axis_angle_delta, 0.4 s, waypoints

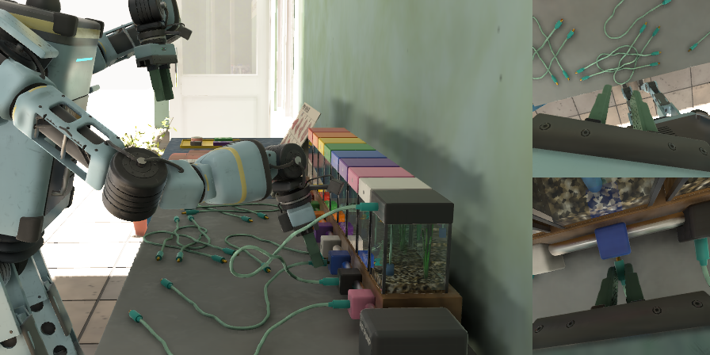R 602 -223 878, 34 0 -94, 0 -100 0, 12. L 277 144 1174, 19 -9 -98, -45 -89 0, 30. Base. Camera 420 -1527 1294, 6 98 -19, 100 -6 1

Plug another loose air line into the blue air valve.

right position: 0.7 0.0 0.0; rotation: -0.06 -1.00 0.00 0.5; gripper: 0.0
left position: 0.1 0.0 0.0
base: 0.0 0.0 0.0
